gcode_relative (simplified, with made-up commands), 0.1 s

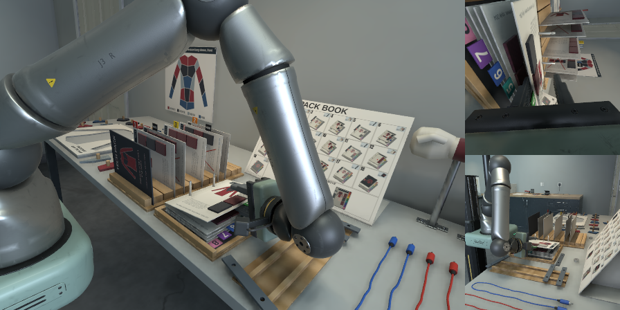R 413 -168 73, 26 94 -23, 0 24 97, 36. Camera 12 -493 349, 71 62 -33, 68 -73 8

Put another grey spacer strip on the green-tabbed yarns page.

G91 G1 X0.0 Y-19.4 Z0.1 A0.0 B0.0 C0.0 S36.4
